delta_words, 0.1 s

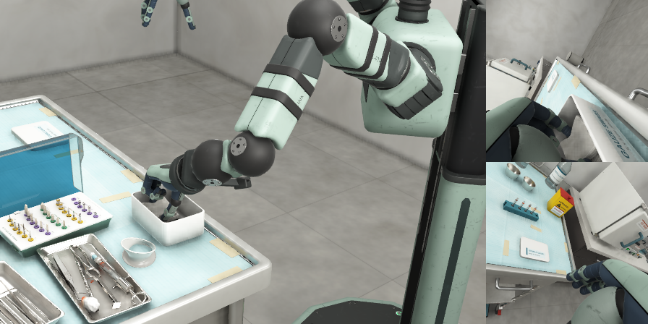R -138 354 1370, 0 100 0, -99 0 11, 81, tips 13 -10 103, 18 89 104, 3 90 105, -11 90 102. L -118 587 1005, -30 95 11, 56 27 -79, 19, tips 13 -17 105, 12 -62 105, 5 -37 61, -8 -34 54. Camera 1474, 2 44 90, 100 -5 0

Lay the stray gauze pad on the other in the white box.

R right 0 tipaway 0 L down 1 tipaway 0 close 1t500500499i501500500m500500499r500500501
